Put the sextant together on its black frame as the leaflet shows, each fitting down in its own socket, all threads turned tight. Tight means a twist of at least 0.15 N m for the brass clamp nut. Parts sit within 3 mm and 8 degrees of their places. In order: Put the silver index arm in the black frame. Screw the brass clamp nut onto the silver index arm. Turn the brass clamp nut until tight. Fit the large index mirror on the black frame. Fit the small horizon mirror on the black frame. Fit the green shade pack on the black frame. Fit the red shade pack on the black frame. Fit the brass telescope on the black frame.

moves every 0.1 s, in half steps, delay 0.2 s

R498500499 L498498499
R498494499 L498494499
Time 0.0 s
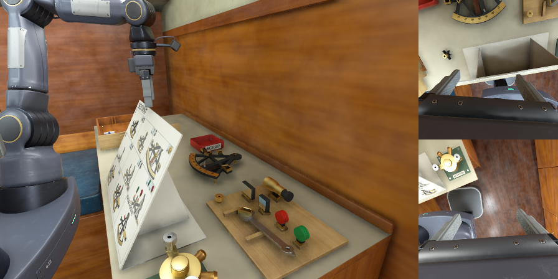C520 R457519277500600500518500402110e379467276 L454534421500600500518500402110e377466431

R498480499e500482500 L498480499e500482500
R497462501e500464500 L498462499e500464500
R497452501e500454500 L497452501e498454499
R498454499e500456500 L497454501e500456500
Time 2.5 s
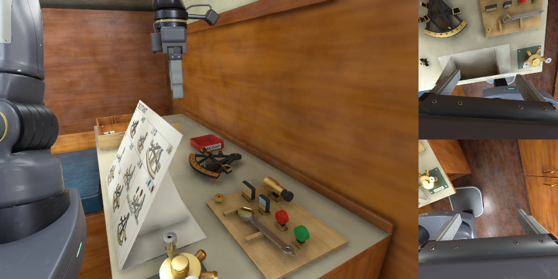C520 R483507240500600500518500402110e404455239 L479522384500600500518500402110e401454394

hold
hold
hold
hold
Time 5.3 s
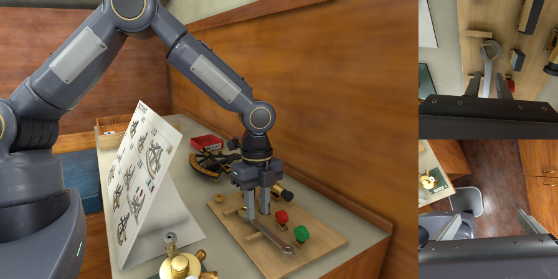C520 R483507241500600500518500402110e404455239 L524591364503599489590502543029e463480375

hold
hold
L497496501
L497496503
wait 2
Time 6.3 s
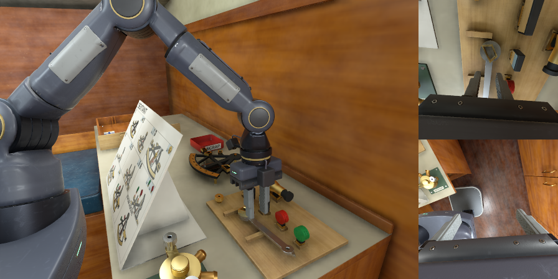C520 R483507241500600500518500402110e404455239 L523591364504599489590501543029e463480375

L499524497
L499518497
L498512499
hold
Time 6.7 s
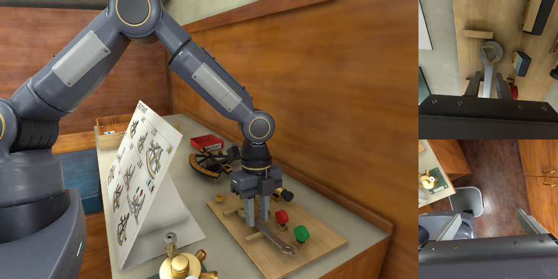C520 R483507241500600500518500402110e404455239 L524596363504599489590501543029e465483375

hold
hold
L498498499500500500471
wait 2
L497500501
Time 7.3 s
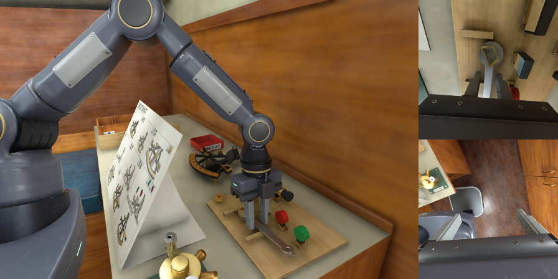C520 R483507241500600500518500402110e404455239 L524597363504599489590501543029e466484374

hold
hold
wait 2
L497486501
L497468503500502500500
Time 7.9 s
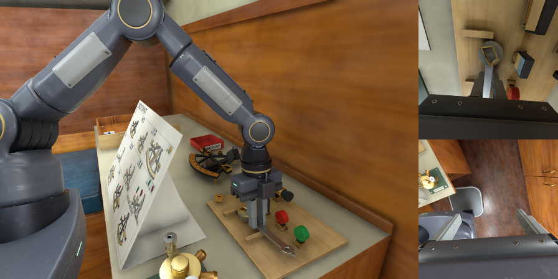C520 R483507241500600500518500402110e404455239 L524597363504599489590501543015e466484375

L497442510500504500500
L495426522500510500500
L492422552502524501500
L487426586504538501500
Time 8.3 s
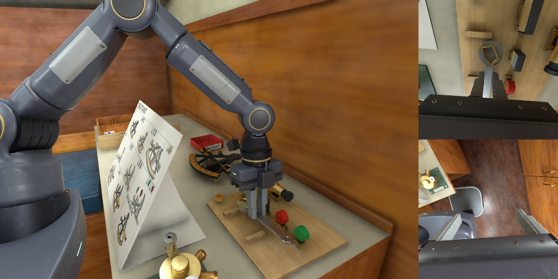C520 R483507241500600500518500402110e404455239 L523587365503599489592502540015e461478376

L482446610504548501500
L480466620504554501500
L481484624504556501500
L481496624504558499500
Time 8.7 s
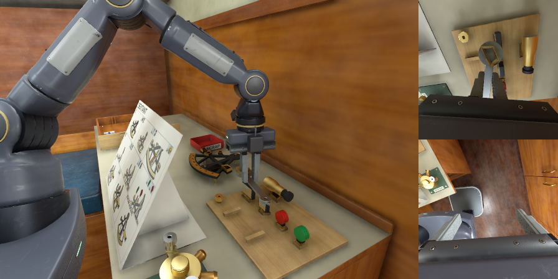C520 R482507241500600500518500402110e404455239 L520576386499600491600501508015e455475388

L480504628505558497500
L479510624505556497500
L481516624505556497500e491530562
L483520618505556497500e491534560
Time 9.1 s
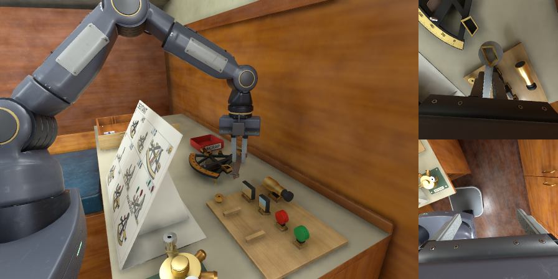C520 R483507241500600500518500402110e404455239 L517576409498600494596501473015e452477397

L484522608505552497500
L486522596505546497500
L486522582503538497500
L488520570503532499500
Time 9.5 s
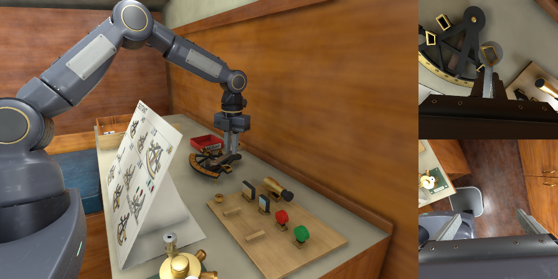C520 R483507241500600500518500402110e404455239 L514580433498600498579501438015e450484409

L491520554503526499500
L493520542501520498500
L496516526501512498500
L497512516501508498500
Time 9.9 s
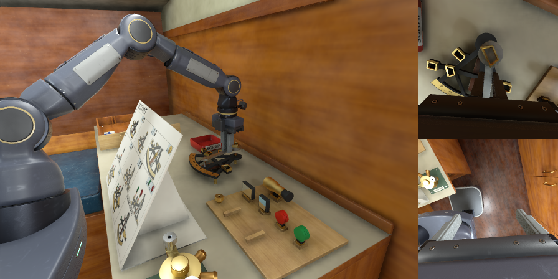C520 R482507241500600500518500402110e404455239 L512585447498600500563501422015e450490416

hold
hold
hold
hold
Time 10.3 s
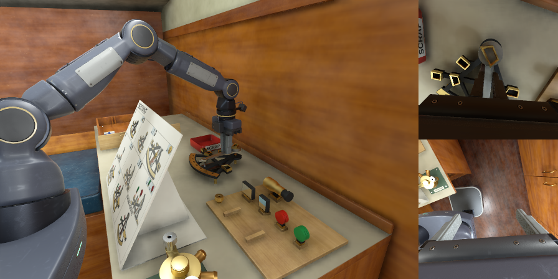C520 R482507241500600500518500402110e404455239 L512588450499600500559500419015e450493419

hold
L499498497
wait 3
L496500499
L498504499502500501500
L498508499
L498510499502500501500
L498508499
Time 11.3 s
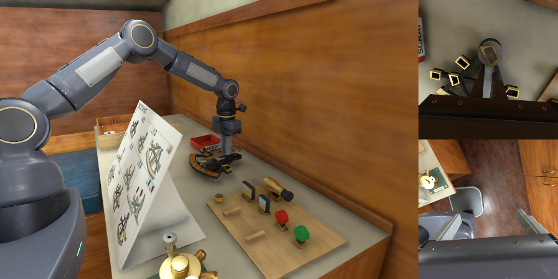C520 R482507241500600500518500402110e404455239 L511588450499600501559501419015e450493419

L499508497
L499508497
L498508499
L498506499
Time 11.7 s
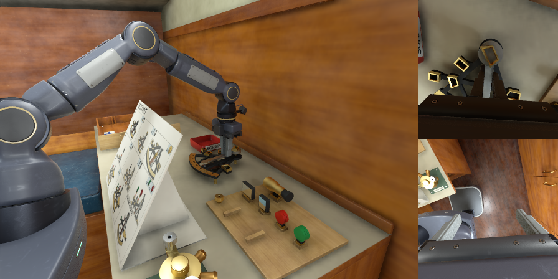C520 R482507241500600500518500402110e404455239 L512591450499600501559502419015e451494419

L498506499
L498508499
L498508499
L498506499
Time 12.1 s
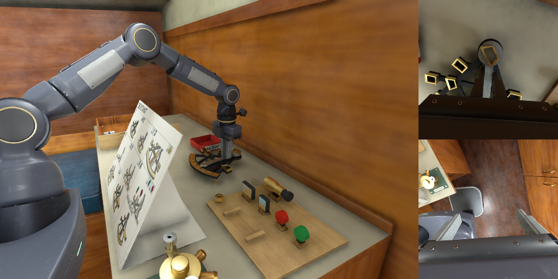C520 R482507241500600500518500402110e404455239 L512593450499600501559502419015e451495419

hold
hold
L498498499
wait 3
L498498499500500500523
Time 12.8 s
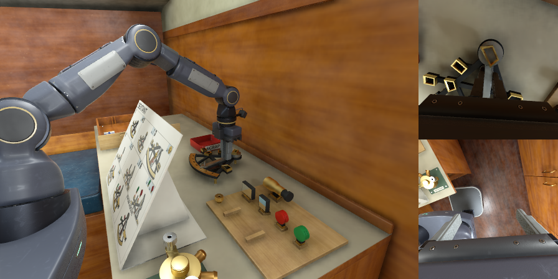C520 R483507241500600500518500402110e404455239 L512594450499600501559502419015e452495419

hold
hold
hold
hold
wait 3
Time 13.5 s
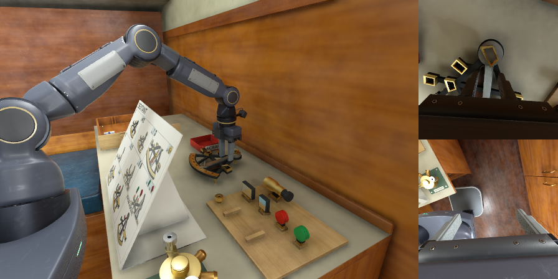C520 R482507241500600500518500402110e404455239 L512594450499600501559502419038e452495419

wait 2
L499486497
L499474491
L493464464501494498500
L488462433500488500500
L483468402500484500500
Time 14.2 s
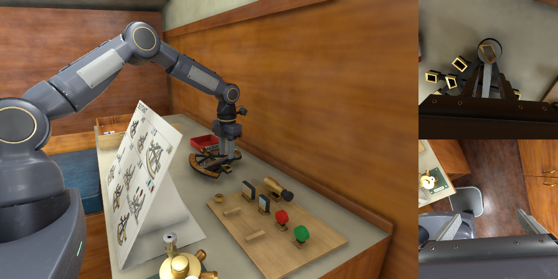C520 R483507241500600500518500402110e404455239 L511590447499600501560502420038e450491417

L481480383498482499500
L478490373498480499500
L478496373498480499500
L478500384500482500500
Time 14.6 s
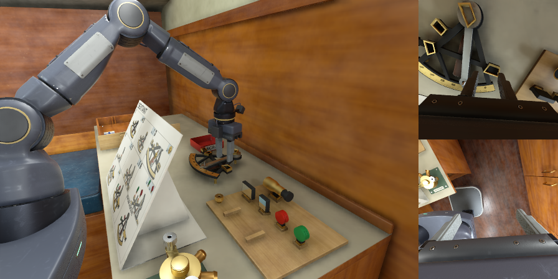C520 R482507241500600500518500402110e404455239 L508585428500600501569501427038e448482410

L480504391500482500500
L485508409498484499500
L487510422498488499500
L488512439498490499500
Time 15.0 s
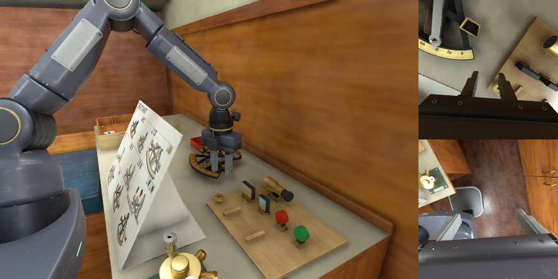C520 R483507241500600500518500402110e404455239 L504586404500600501578501437038e447474400

L490514453500492500500
L491514468
L495512482500498500500
L497508495
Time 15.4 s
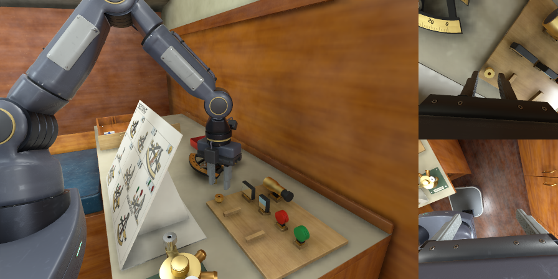C520 R483507241500600500518500402110e404455239 L502589391500600501582500443038e450472392

L498502499
hold
hold
hold
hold
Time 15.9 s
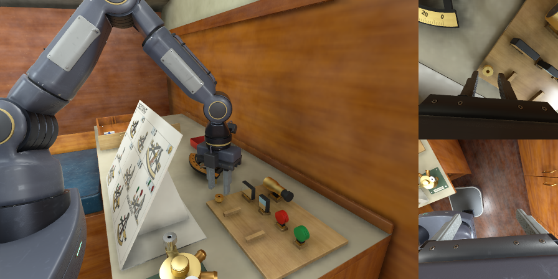C520 R483507241500600500518500402110e404455239 L502590391500600500582500443038e450473392

L497500501
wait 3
L499510502
L497522501
L497528501
L498530499
L498524499
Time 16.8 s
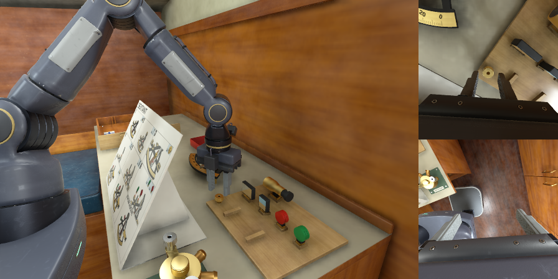C520 R483507241500600500518500402110e404455239 L502593391500600500582500443038e452475392

L498516499
L497506501
hold
hold
